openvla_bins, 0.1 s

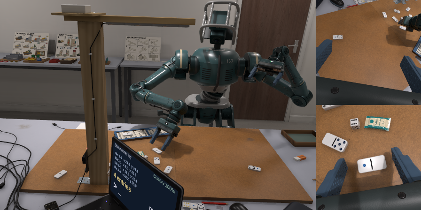R 0 188 1206, -52 85 -12, -65 -29 70, 72. L 504 -123 1233, -61 71 -37, -73 -30 62, 110. Base. Camera 646, 3 -93 -36

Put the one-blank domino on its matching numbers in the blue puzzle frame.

128 130 129 129 128 128 166 128 128 128 128 128 128 255 128 128 128
